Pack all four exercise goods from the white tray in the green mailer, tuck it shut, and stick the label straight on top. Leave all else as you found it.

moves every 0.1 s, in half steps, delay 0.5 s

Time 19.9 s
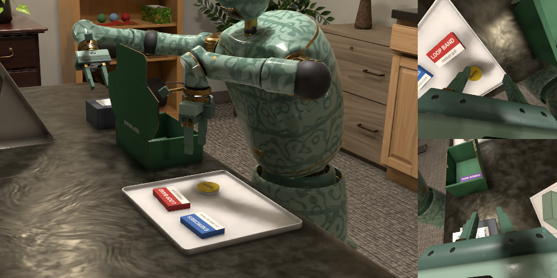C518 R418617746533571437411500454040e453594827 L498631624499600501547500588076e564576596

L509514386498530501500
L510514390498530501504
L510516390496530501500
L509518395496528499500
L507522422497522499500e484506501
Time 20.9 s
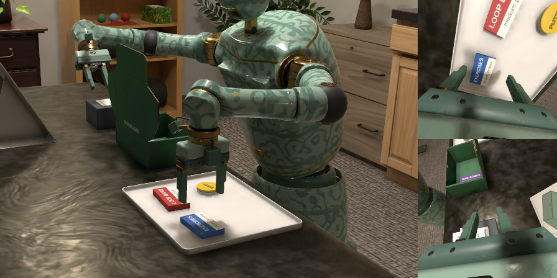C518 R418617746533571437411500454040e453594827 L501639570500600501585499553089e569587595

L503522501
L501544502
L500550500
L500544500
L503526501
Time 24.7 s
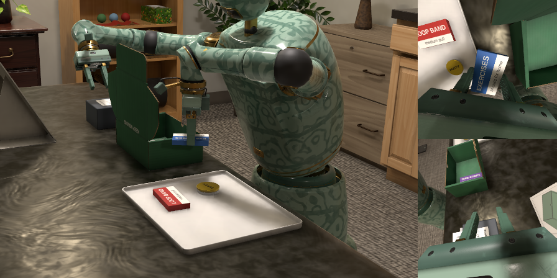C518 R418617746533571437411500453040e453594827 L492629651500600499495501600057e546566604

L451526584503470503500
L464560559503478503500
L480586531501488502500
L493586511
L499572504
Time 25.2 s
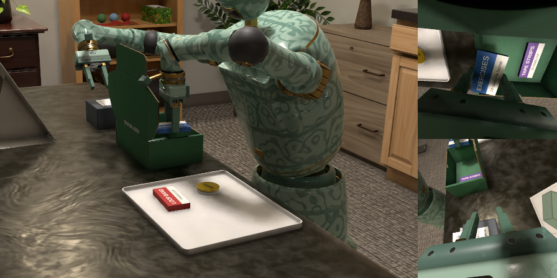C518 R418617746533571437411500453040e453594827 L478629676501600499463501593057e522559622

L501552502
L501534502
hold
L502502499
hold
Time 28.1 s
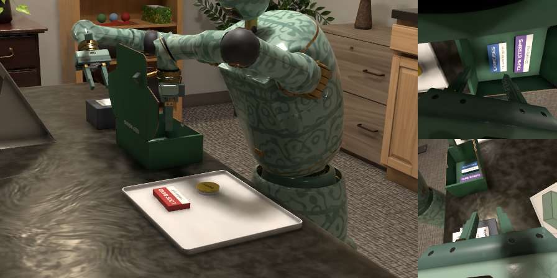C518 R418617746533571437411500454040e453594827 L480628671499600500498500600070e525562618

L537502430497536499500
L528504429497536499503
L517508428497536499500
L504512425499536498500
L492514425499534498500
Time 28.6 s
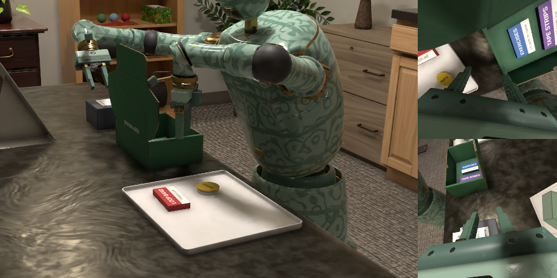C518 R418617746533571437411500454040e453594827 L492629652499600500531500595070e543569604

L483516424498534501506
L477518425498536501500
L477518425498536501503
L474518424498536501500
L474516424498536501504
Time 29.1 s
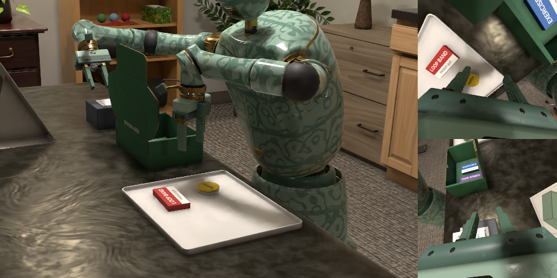C518 R418617746533571437411500454040e453594827 L493631633500600501561499579079e556577598

L475516426498536501500
L477520434499532503500
L485526452499522503500
L491526471498512501500
L495514489
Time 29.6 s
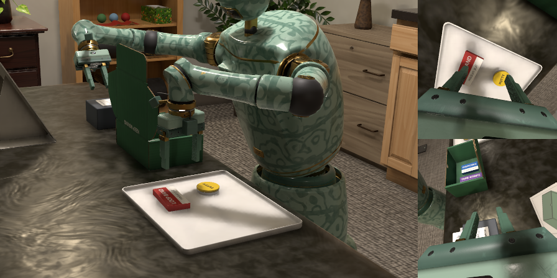C518 R418617746533571437411500454040e453594827 L487636614501600501583499557086e557585597

hold
L501498502499500503500
hold
hold
L500520500
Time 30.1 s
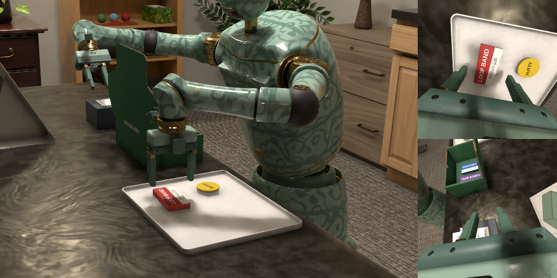C518 R418617746533571437411500454040e453594827 L483642603501600500591499540086e555590597

L502542499
L502550499
L502544499
L502526499
hold
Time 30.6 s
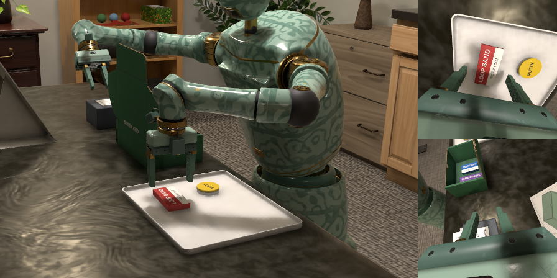C518 R418617746533571437411500454040e453594827 L483643603500600500591500540086e555590597

L501498502
L501498502500500500464
hold
L500500500
hold
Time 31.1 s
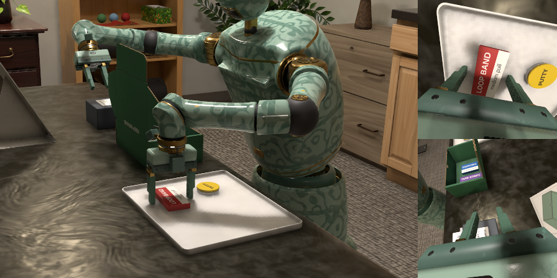C518 R418617746533571437411500454040e453594827 L483653603500600500591500540086e556595597

hold
L502500499500500500495
hold
hold
L503476501500496500500
L503450501500490500500
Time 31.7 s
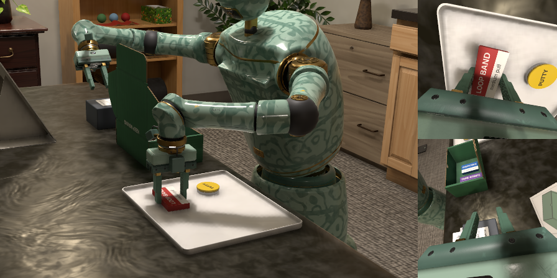C518 R418617746533571437411500454040e453594827 L483653603500600500591500540054e555595597

L502426506500478500500
L505420515500468500500
L513432536500464500500
L520452559500464500500
L526470576502464499500
L530482589502462499500
L531486595502462499500
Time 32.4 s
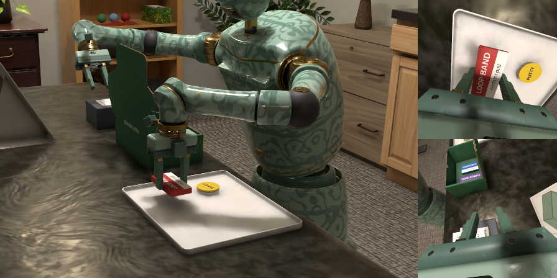C518 R418617746533571437411500453040e453594827 L484637605499600500582501557054e556588597

L531486595502464499500
L525488595504464499500
L517490595502464499500
L502492596502464499500
L488494591502462499500
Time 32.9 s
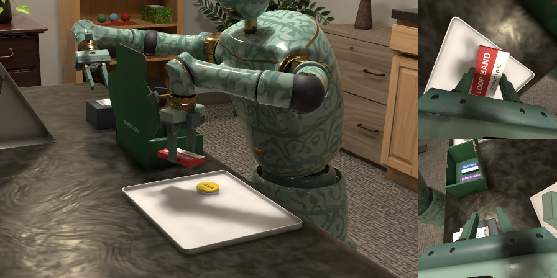C518 R418617746533571437411500453040e453594827 L491631627499600499558502582054e557580597

L471496590502462499500
L457498591502464499500
L450498589503464501500
L449498587503464501500
L450498589503462501500
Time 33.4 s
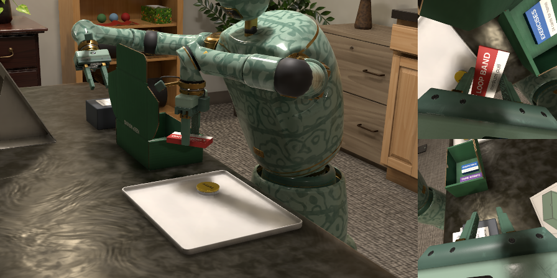C518 R418617746533571437411500453040e453594827 L492629651500600499526501597054e547571601

L448500589503462501500
L448500589501464504500
L448498589501464504500
L448502589503464501500
L449512585503464501500
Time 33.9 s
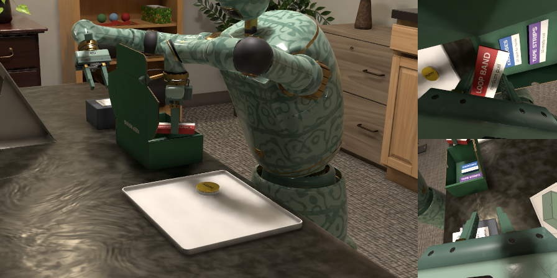C518 R418617746533571437411500453040e453594827 L479629675501600499491501600054e525563617

L460542567501472502500
L474572546501482502500
L486582523503490503500
L494574508
L499552503
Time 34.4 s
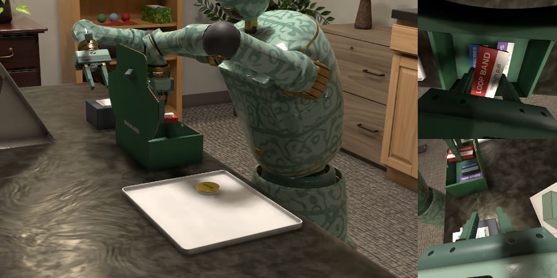C518 R418617746533571437411500454040e453594827 L466630695501600499461501592054e509559639

L501532502
L501514502
L503504501
hold
hold
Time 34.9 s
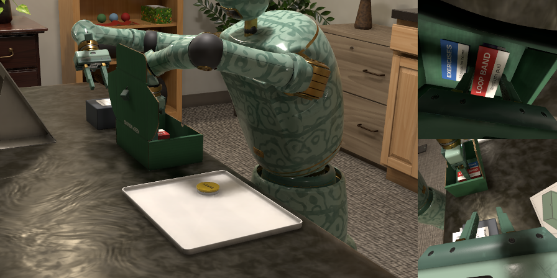C518 R418617746533571437411500453040e453594827 L463648701500600500453500588054e502570645

L502502499500500500513
hold
hold
hold
L501484502
L501462502
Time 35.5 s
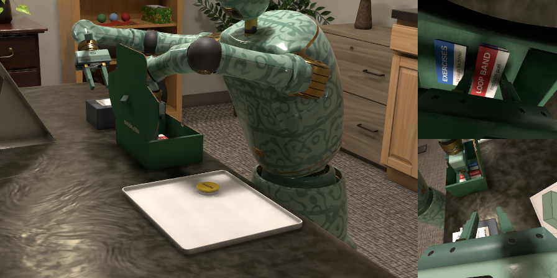C518 R418617746533571437411500454040e453594827 L463650701500600500453500588066e502571645

L502438499500506500500
L502418499500516500500
L508420491500526500500
L518438476500532500500
L528462456497536499500
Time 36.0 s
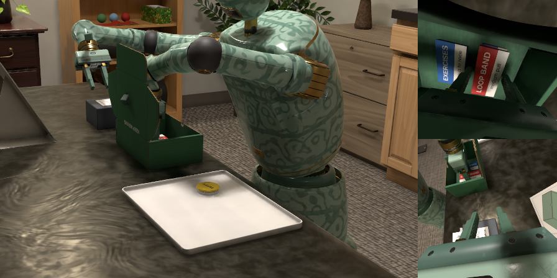C518 R418617746533571437411500453040e453594827 L463645701500600500454500589067e503569645

L538482440497538499500
L543494430500538500500
L548498425500538500500
L547500423497538499500
L548500425499538498500
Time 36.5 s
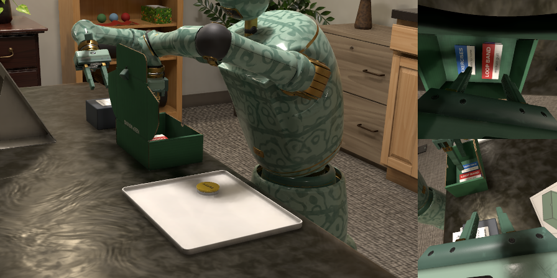C518 R418617746533571437411500453040e453594827 L466629696499600500476500597067e508561639

L547500423499538498500
L547502423497536499500
L550502424497538499500
L550500424499538498500
L547502423499536498500
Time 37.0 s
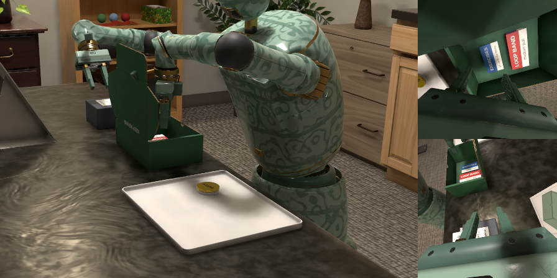C518 R418617746533571437411500454040e453594827 L479628674499600501516500599067e522565619

L545504423497536499500
L543508424497538499506
L541514422497538499500
L538520419497538499511
L534526420499538498500
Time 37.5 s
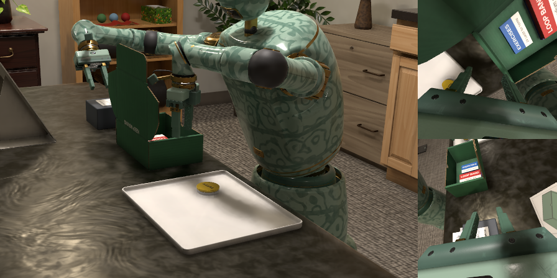C518 R418617746533571437411500454040e453594827 L490628655499600501546500589067e542572604

L530530422499538498508
L528530422497536499500
L524532434498530501503
L517536453498522501500
L511528474498512501500
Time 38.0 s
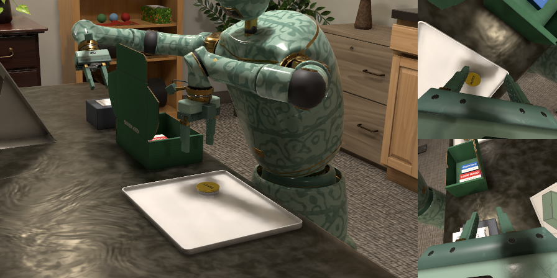C518 R418617746533571437411500454040e453594827 L501634632500600501577500564087e562581596

L505512490
hold
hold
L501520502
L501542502
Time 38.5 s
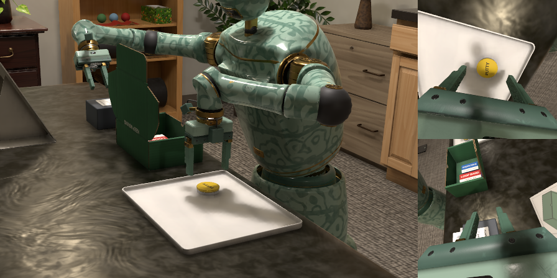C518 R418617746533571437411500454040e453594827 L505642619500600500588500547090e574589595

L500550500
L502542499500500500500
L502524499
hold
hold
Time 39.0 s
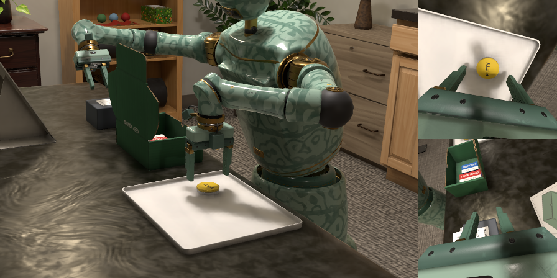C518 R418617746533571437411500454040e453594827 L506648619500600500588500547090e574591595

L501498502500500500463
L500500500
hold
hold
hold
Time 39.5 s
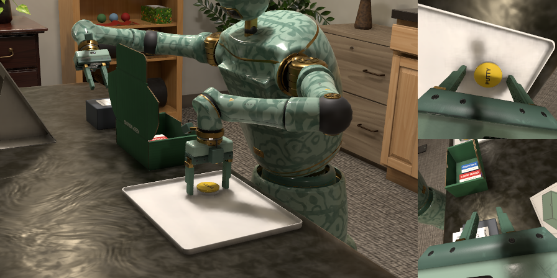C518 R418617746533571437411500454040e453594827 L506652619500600500588500547086e574593595

L502500499500500500495
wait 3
L501478502
L501452504
R501498502 L499424509
L496412520
L486424548
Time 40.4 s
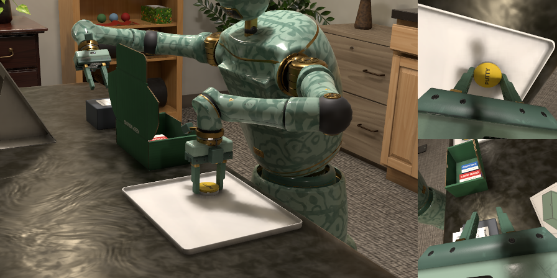C518 R418617746533571437411500454040e453594827 L506652619500600500588500547057e574593595

L474446577
L466464592
L463476597
L461484598
L457488597
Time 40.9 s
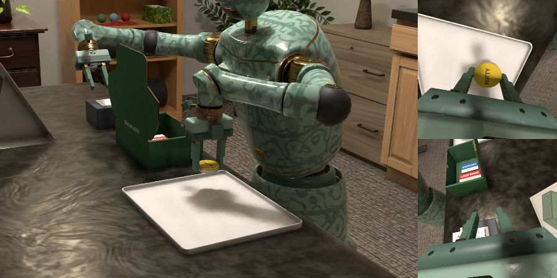C518 R418617746533571437411500454040e453594827 L504635624500600500588500547057e570586595

L452492594
L449496593
L447498592
L447500592
L447504592
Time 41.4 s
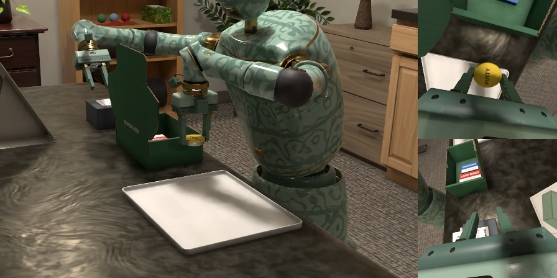C518 R418617746533571437411500453040e453594827 L494629649500600499588500547057e546578600

L449514587
L460544567
L475574541
L489580518
L495568506
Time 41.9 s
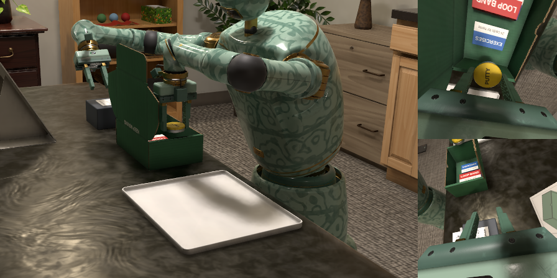C518 R418617746533571437411500453040e453594827 L480629674501600499588500547057e522574616

L500550500
L502532499
L502514499
hold
hold
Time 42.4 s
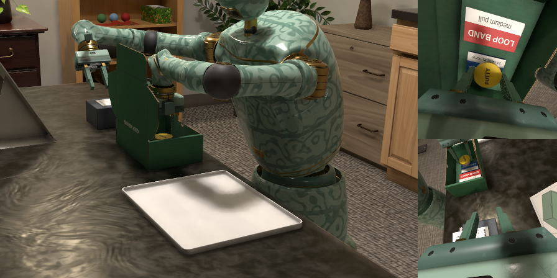C518 R418617746533571437411500453040e453594827 L473645684500600500588500547057e512585624

L501502502500500500513
hold
L500500500
hold
hold
hold
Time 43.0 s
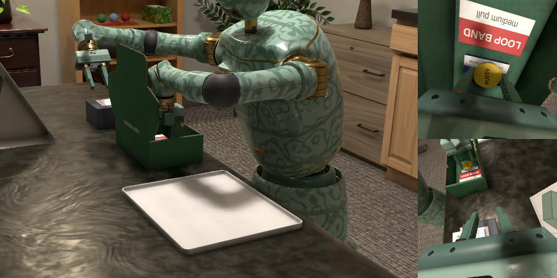C518 R418617747533571437411500454040e453594827 L473649684500600500588500547068e512588624

R502496499 L503496501
R502488499e502494499 L503488501e505488503
R503478501499500503500e503488497 L502478499e508472506
R503468503e505478496 L503468501e511460507
R503462501e505470494 L503462501499500503500e514454510
R502454499e506462492 L502454499e516448512
R504446501e506456492 L503446501e516444512
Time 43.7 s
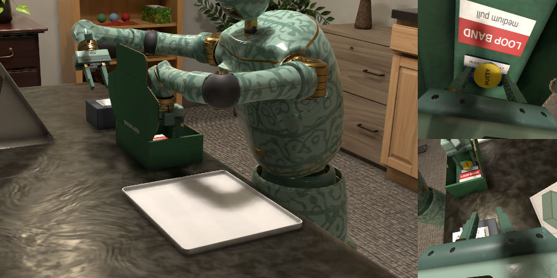C518 R418617746533571437411500454040e453593827 L473649684500600500588500547070e512587624

R503448501e506458492 L503450501e516448512
R500452500501500502500e506458492 L500454500e516450512
R500456500e506458492 L500456500e516454512
R503458501e506458494 L502456499e516456512
R503458501e508456493 L502456499e516456512
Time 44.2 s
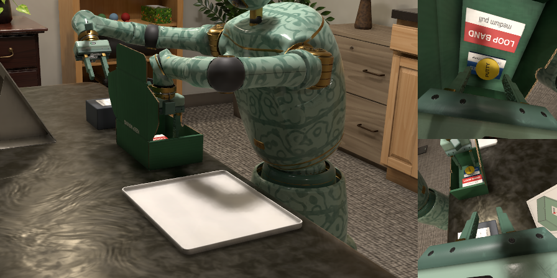C518 R419604747532570437411499453040e455584826 L474637685499600499588501547070e516573626

R500456500e508454491 L502456499e514456512
R500454500e506454492 L501456502e514456512
R502462499e506458494 L501462502e512460511
R502464499e506462494 L500464500e512464511
R501462502e508462491 L502462499e514464510
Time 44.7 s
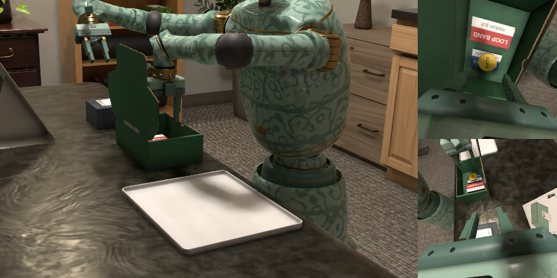C518 R419593747532571437412499453040e457573823 L474626684499600499588501547070e520560630

R501458502e508456491 L502456499e514460512
R502456499e507452489 L503454501e512456513
R502456499e507452489 L501458502e512458513
R500458500e507452489 L500458500e512458513
R500456500e507448489 L502456499e512458511
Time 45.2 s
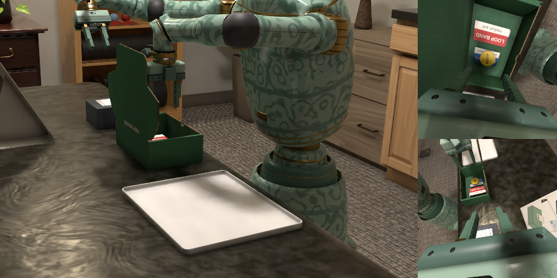C518 R419583747532571437412499453040e459561821 L474616684499600499588501547070e524550633

R502456499e507450489 L502456499e512460511
R500458500e507452489 L500458500e512460511
R500460500e507452489 L500458500e510462512
R500460500e507452489 L500458500e510462512
R500458500502500499500e507450487 L502458499502500499500e510460512
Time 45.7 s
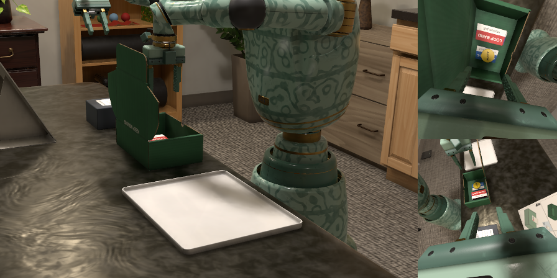C518 R418571747532571437412499453040e461548818 L474604685499600499588501547070e527538637

R500458500e506452486 L502458499e510462512
R500464500e507456489 L500466500500500500500e508470512
R500474500e508460491 L500474500e506474513
R500484500e505474494 L500484500e504486507
Re501488497 L500492500500500500500
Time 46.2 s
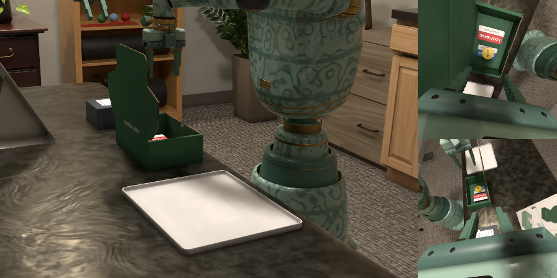C518 R418560747532571437412499453040e463535815 L474592684499600499588501547070e530527640

R500500500
hold
R501496502500500500500
hold
R502498499 L502498499
